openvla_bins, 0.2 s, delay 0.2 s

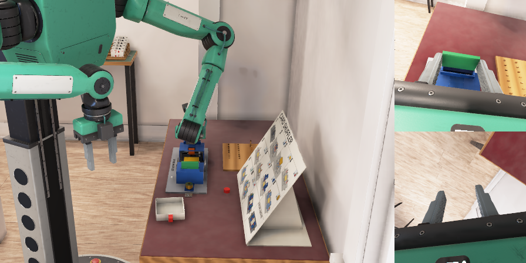R -237 74 1230, 0 91 41, 79 -26 56, 50. L -22 5 1927, 3 2 100, 100 1 -3, 58. Base. Camera 902, 0 -91 -41

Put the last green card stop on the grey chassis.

128 128 128 128 128 128 115 128 129 129 127 127 133 113 128 128 128
